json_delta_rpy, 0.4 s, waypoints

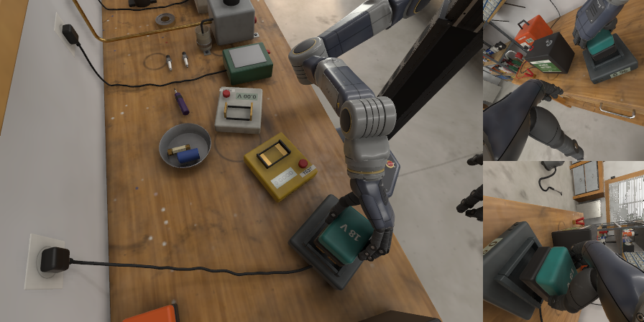R 688 -113 119, 55 -15 -82, 27 96 0, 66, tips 15 7 124, 21 88 125, 4 88 125, -12 88 122, -27 84 109. L 497 57 172, 0 0 -100, -100 0 0, 96, tips 15 12 123, 21 -106 124, 4 -106 125, -13 -107 122, -28 -104 102. Camera 873 -252 627, -39 -23 -89, -49 87 -1

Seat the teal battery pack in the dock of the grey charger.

{"right": {"position": {"x": -0.6, "y": -0.3, "z": -14.4}, "grip": 0.54, "thumb": {"thumb_x": 0.0, "thumb_y": 37.0, "thumb_z": -7.0}, "index": {"index_x": -1.0, "index_y": -20.8, "index_z": -2.0}, "middle": {"middle_x": 0.1, "middle_y": -11.7, "middle_z": -1.8}, "ring": {"ring_x": -0.4, "ring_y": -5.1, "ring_z": 0.0}, "little": {"little_x": 0.0, "little_y": 0.3, "little_z": 0.0}}, "left": {"position": {"x": -0.4, "y": -0.3, "z": -0.2}, "rotation": {"roll": 0.0, "pitch": 0.0, "yaw": -0.1}}}
